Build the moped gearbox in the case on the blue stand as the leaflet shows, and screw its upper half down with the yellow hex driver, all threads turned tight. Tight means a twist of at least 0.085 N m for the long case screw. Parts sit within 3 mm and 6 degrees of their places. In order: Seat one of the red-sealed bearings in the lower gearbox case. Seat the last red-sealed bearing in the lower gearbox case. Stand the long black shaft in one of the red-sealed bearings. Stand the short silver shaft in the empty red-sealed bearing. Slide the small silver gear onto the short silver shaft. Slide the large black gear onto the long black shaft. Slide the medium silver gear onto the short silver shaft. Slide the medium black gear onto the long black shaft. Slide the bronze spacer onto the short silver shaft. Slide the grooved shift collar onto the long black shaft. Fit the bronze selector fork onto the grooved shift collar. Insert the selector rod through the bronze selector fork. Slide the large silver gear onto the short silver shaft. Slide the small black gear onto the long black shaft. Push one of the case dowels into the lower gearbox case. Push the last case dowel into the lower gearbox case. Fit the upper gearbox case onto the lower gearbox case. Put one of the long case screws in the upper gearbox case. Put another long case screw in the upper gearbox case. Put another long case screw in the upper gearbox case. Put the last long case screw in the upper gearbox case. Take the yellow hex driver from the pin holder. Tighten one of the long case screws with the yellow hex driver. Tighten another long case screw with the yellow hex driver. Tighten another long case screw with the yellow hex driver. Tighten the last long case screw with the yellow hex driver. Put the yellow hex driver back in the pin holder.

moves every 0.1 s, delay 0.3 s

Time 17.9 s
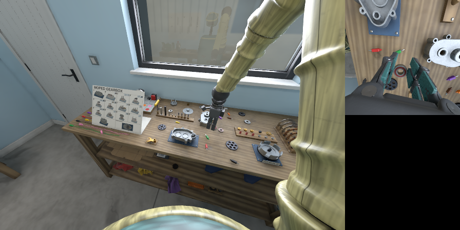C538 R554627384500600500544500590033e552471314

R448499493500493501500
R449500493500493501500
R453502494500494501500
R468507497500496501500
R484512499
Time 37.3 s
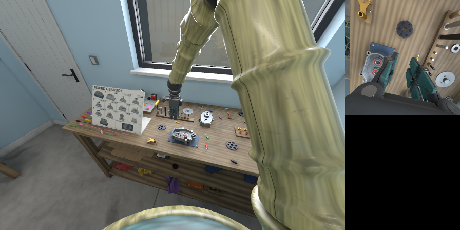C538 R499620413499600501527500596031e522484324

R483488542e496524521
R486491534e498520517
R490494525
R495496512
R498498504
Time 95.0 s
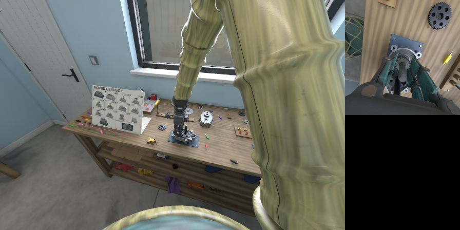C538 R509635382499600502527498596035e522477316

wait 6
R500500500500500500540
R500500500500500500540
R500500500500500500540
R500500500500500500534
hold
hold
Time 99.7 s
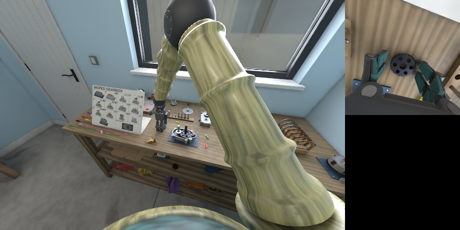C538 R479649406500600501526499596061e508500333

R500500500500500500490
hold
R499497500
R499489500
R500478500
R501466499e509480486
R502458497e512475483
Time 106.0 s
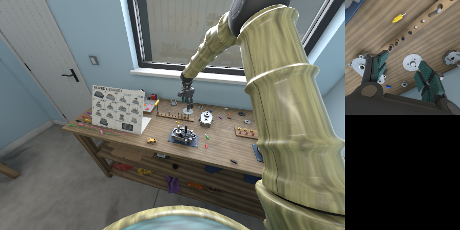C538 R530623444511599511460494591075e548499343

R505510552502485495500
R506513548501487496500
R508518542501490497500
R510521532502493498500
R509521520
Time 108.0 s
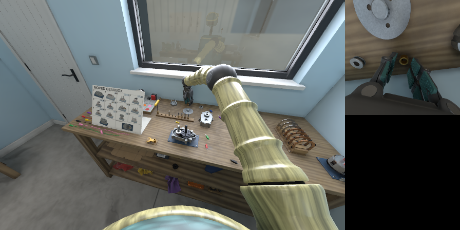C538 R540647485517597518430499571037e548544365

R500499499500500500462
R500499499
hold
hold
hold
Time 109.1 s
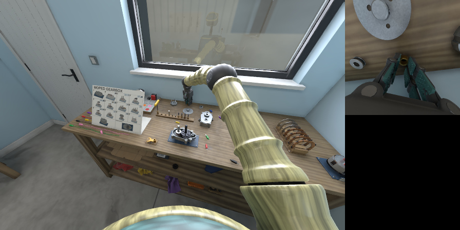C538 R538643484517597519430498571021e548541364

R487464472499505501500
R487474461499510501500e497454479
R488483453498514501500
R488490448498515502500
R487492447498516502500
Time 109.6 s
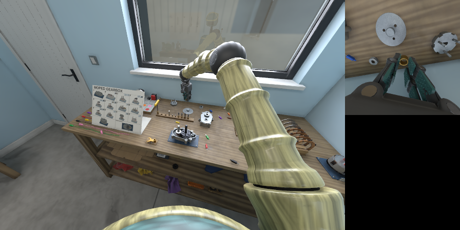C538 R532626472517597517436498577021e546519355

R488491446499517501500
R488491447499517500500e483465473
R488491446498517500500
R487492447498516501500
R487492446498516500500
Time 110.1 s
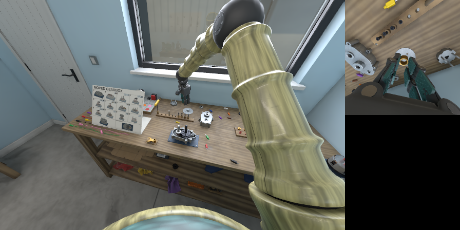C538 R525621440519598510464497593021e538497340

R487491446499517500500e480474469
R487491446499517500500e481476468
R488491447499517500500e479478467
R488491448499517499500e478480467
R487492447499517499500e478481466
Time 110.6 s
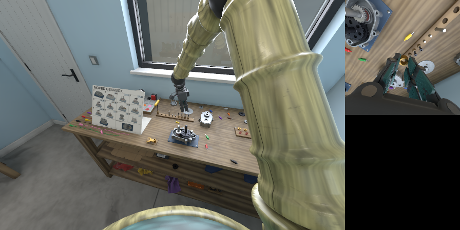C538 R518616411521598503494498600021e527481323

R488494449499516499500e478484468
R489498453499514499500e489487475
R491506465499511499500e500493489
R495515481e500501502
R498516493499502500500e498505507
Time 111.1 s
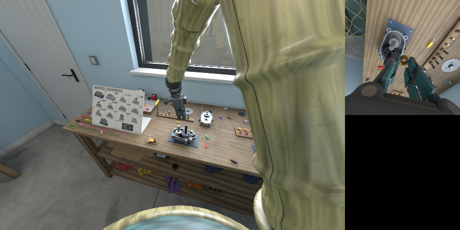C538 R512613387522597498520498598021e516471305

R499508498499501500500
hold
hold
hold
R499503501
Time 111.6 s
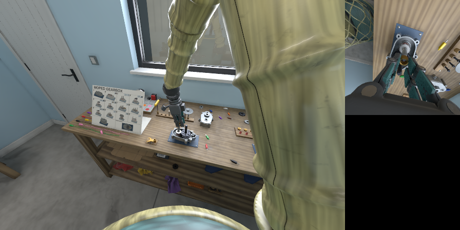C538 R510618381523597495526499596021e516472306

R499505501
R500508500
R500512500
R500520500
R500525500
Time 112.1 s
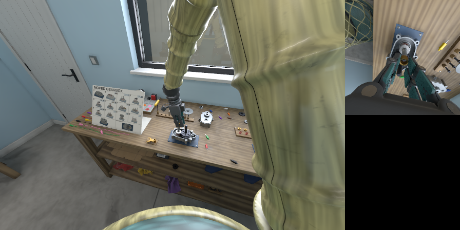C538 R510620382523597495526499597021e515473307

R500524500
R499518500
R500509499
R500503499
hold
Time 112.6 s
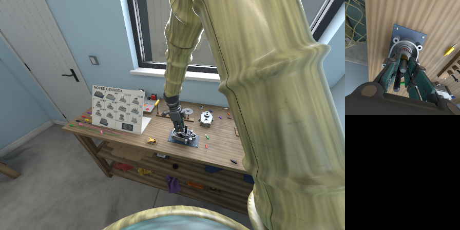C538 R510631382523597495526499597021e511479313

hold
R500500500500500500500
hold
hold
hold
R500500500500500500527
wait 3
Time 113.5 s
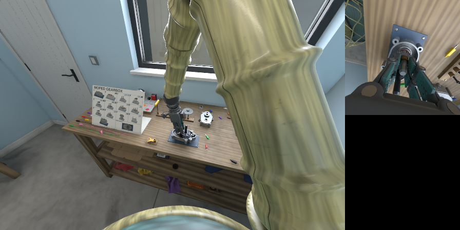C538 R510631382523597495526499597021e511479313

hold
hold
R500496500
R500487500
R500476500
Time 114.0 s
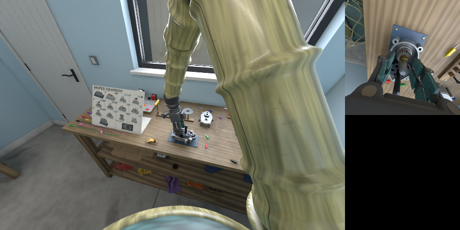C538 R510632382523597495526499597048e511479313

R501464500500499500500
R505461506499497501500e519482484
R512471520498492502500e531491502
R520486534498487503500e539501519
R526499543497483503500e542509530
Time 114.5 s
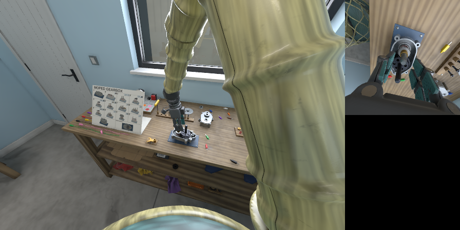C538 R511619382523597496525498597048e516472306

R528506545497481504500e543515534
R528508547498481504500e544519535
R528510546499482504500e543521532
R528510546499481504500e542523531
R528510546500481504500e541526529
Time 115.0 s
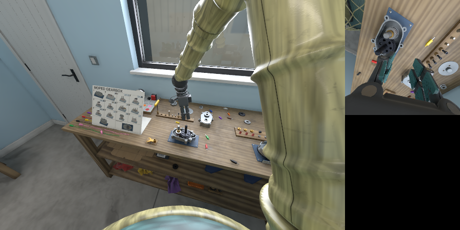C538 R525616405517599497493504600048e539477321

R527510546500481503500e539528527
R527510546500481503500
R527509546500481504500
R527510546500481503500
R527510546501481503500
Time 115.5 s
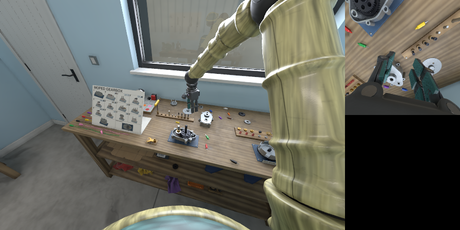C538 R539620427511599499462505592048e561492337

R526510546501481503500e530539521
R526509546502481503500
R526512544502482503500
R521518538501485502500
R515523529501490502500
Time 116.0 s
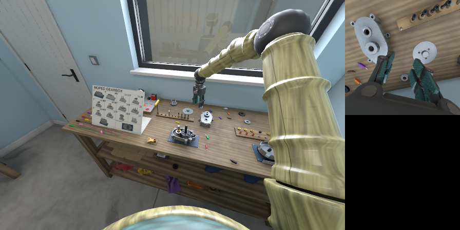C538 R555626452505600501431502573048e578513349

R508525518502495501500
R504520509
R500510503
hold
hold
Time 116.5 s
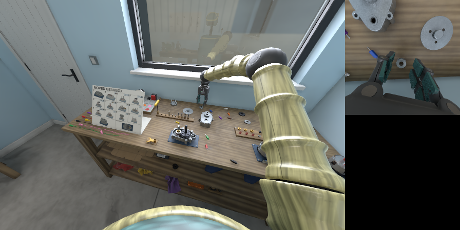C538 R565638468501600503418499558048e580531357

R499499499500500500500
R499503499
R498512499
R498520498
R499522499
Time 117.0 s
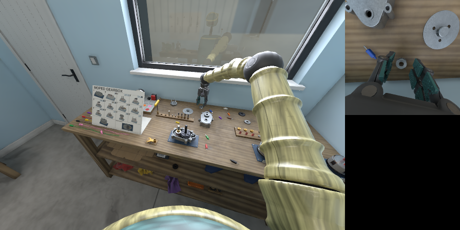C538 R565639468501600504419499558048e580532357

R500517500e502511503
R500507500
hold
R499499500
hold
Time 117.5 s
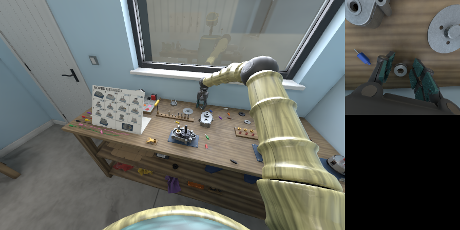C538 R565648468501600504419499558048e581537359

R500500500500500500460
R500500499500500500460
R500499499500500500460
R499499500500500500490
R499499500500500500490
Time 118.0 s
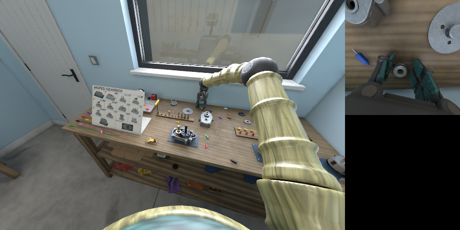C538 R565648468501600504419499558032e580537359

R500500499500500500490
R500496499
R498487498
R497476496
R496463494
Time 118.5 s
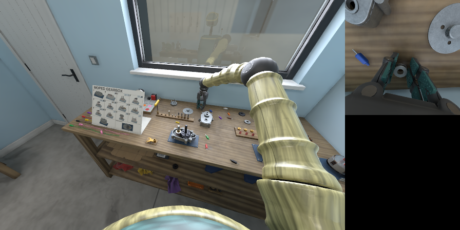C538 R565648468501600504419499558032e581536359

R493458490500501500500
R489461482500505500500e502467486
R485470473499509500500
R481480464499514500500
R477487457499517500500
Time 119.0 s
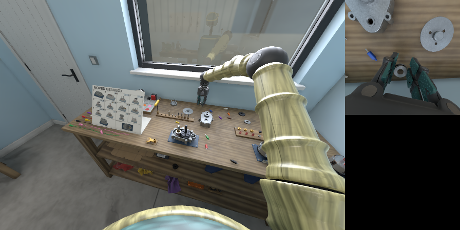C538 R562630463501600504420498561032e581522353

R475489455499518500500
R475490454499519500500e486463477
R475490454499519500500
R477490454499519500500
R475490454499519501500
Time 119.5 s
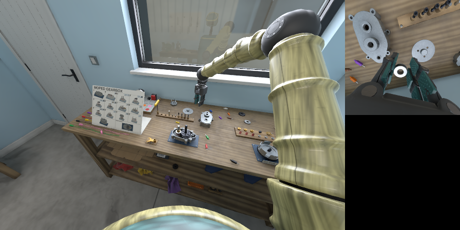C538 R549622441502600504443498582032e576500341

R475490454499519500500e478469475
R475490454499519500500
R476491454499518500500
R475491455499518500500
R475490455499519500500
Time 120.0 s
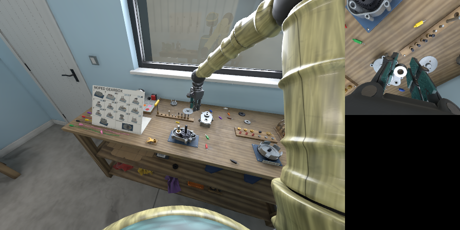C538 R537618419502600503472498596032e563482327

R475491455500519500500e472478469
R476493455500518500500
R477495457499517500500
R480499463499515500500
R486506475499510500500
